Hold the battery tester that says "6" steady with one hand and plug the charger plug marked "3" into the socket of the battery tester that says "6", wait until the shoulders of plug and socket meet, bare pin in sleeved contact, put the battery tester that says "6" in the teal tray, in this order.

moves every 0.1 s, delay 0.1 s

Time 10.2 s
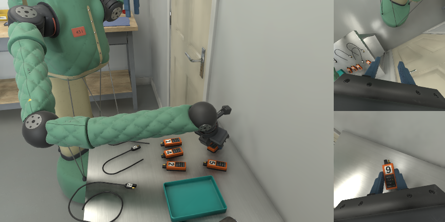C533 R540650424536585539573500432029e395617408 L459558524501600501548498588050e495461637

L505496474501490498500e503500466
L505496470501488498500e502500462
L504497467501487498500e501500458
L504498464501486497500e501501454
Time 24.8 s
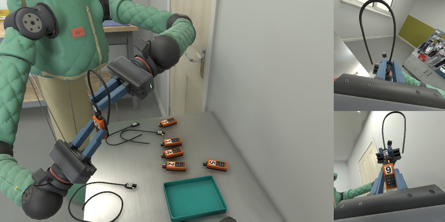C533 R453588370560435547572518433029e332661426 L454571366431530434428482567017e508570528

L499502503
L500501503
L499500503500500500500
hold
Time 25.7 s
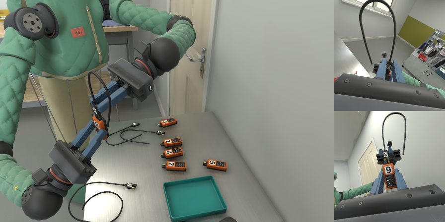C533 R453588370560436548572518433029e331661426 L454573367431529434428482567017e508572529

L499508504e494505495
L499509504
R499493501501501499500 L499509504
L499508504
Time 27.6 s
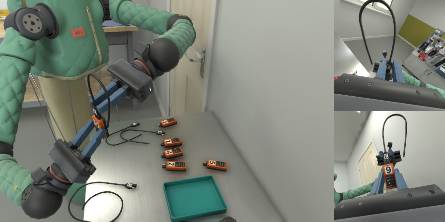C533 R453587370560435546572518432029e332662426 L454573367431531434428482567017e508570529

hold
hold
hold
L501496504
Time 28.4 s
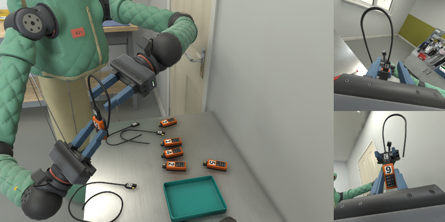C533 R454588369560436547572517432029e332661426 L456568370432533435428482567046e510566531

R506502489493501509500 L494472512507500492500
R510505490490501511500 L489474509507500492500
R514508490488501513500 L491477507506500494500e487470491
R517509493487501515500 L496485506504500496500
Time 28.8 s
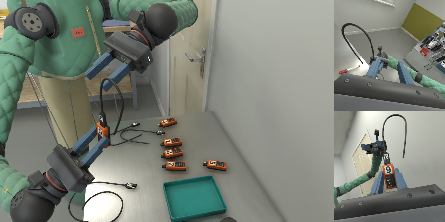C533 R458590364569452554568519430029e330650417 L453558373436546439426483565046e509550532

R520511495486502516500 L499489505
R521512498486502515500 L500494504501500499500
R521512499487502515500
R521513500487502515500 L499497502
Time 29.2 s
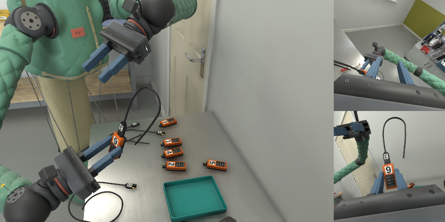C533 R467596362578479559563519425029e329638409 L453556374437548440426483565046e509546532

R521514501487501514500
R523515502486501515500
R524515503486502515500
R523516503486502515500
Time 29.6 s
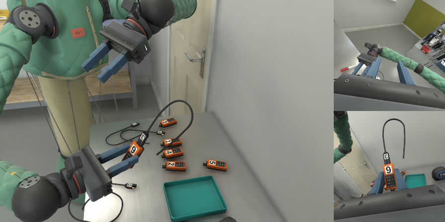C533 R476604362580507559558517420029e332628403 L453556374437548440426483565046e509546532

R523517503487501515500 L499498502
R523517503487501515500
R523518504486502515500
R522519504486502514500
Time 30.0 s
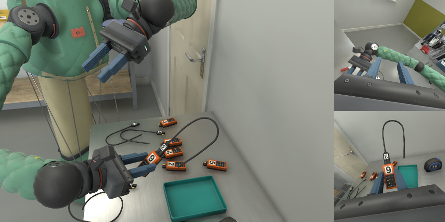C533 R486612363576535554553514416029e339619399 L453556374437548440426483565046e509546532

R522520505487501514500
R523521505487501515500
R523522505486502515500
R521523504486502514500
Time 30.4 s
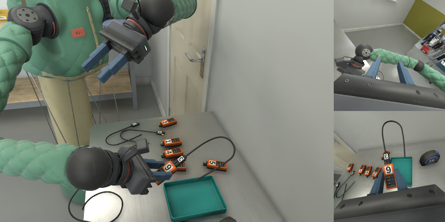C533 R496622364567560544549508413029e348614396 L453556374437548440426483565046e509546532

R521525505487501515500
R520528505487501515500
R519531505486501515500
R517534504489501511500
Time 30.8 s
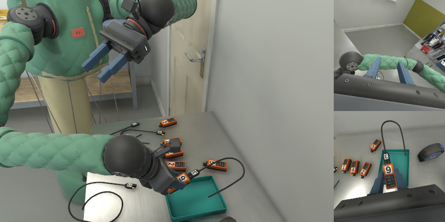C533 R505635365552580530547502412029e359610396 L453556374437548440426483565046e509546532

R515537504492501508500
R511533504
R506523503498501502500
R501513502
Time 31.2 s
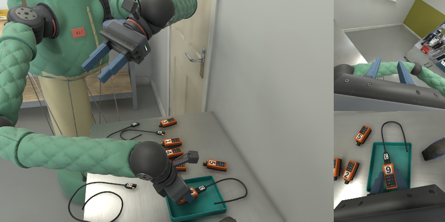C533 R510648366546586523546499411029e365612398 L453556374437548440426483565046e509546532

R500506502
hold
R500500502
hold
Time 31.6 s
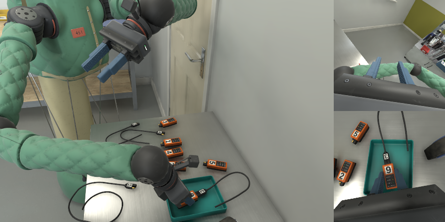C533 R510650366547585523546499411029e365613398 L453556374437548440426483565046e509546532

hold
hold
R499498502500500500500 L500498502
hold
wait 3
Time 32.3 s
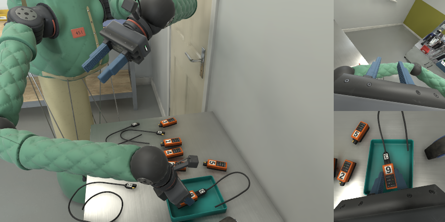C533 R510650366547585524546500411029e365613398 L453556374437548440426483565046e509546532

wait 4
R499498502500500500519
hold
hold
hold
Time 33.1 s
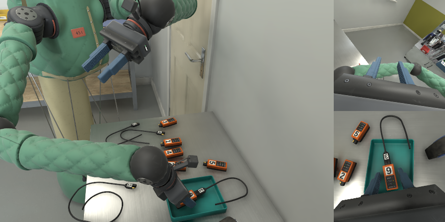C533 R509650366547585524546500411048e365613398 L453556374437548440426483565046e509546532

R500495501
R500491500
R500483500499500500500
R497471499
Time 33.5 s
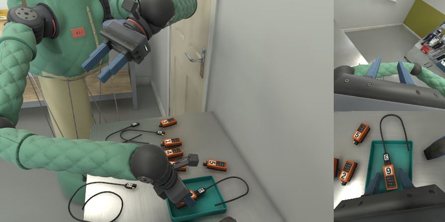C533 R510647366547585523546499411048e365612397 L453556374437548440426483565046e509546532

R493460498
R490454497
R489458497
R490463497
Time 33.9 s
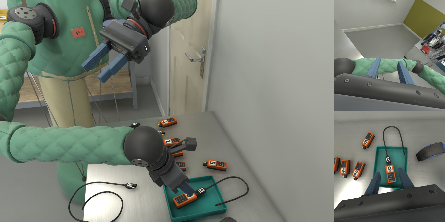C533 R506631364547585523546499411048e363606395 L453556374437548440426483565046e509546532

R493471498
R496481499
R498488499
hold
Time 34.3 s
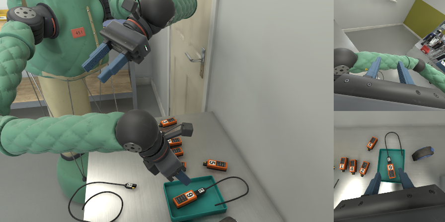C533 R504623363547585523546499411048e362602394 L453556374437548440426483565046e509546532

R499497501
hold
hold
hold
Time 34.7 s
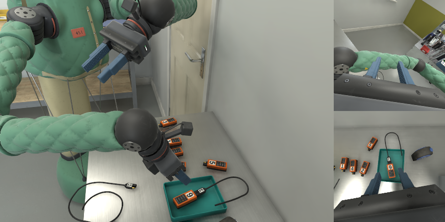C533 R504622363547585523546499411048e362602394 L453556374437548440426483565046e509546532

hold
hold
hold
hold
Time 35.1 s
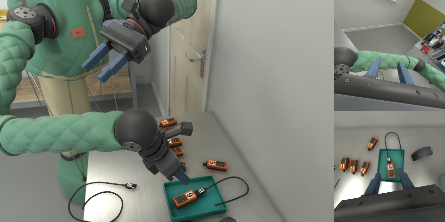C533 R504623363547585523546499411048e362602394 L453556374437548440426483565046e509546532

hold
hold
hold
hold
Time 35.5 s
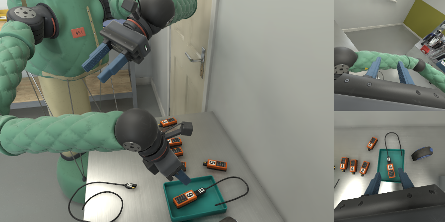C533 R504623363547585523546499411048e362602394 L453556374437548440426483565046e509546532

hold
hold
hold
hold
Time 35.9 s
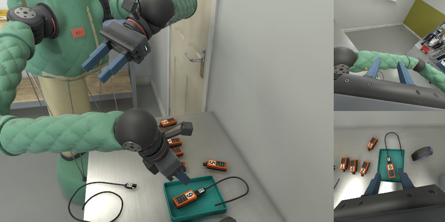C533 R504623363547585523546499411048e362602394 L453556374437548440426483565046e509546532

done
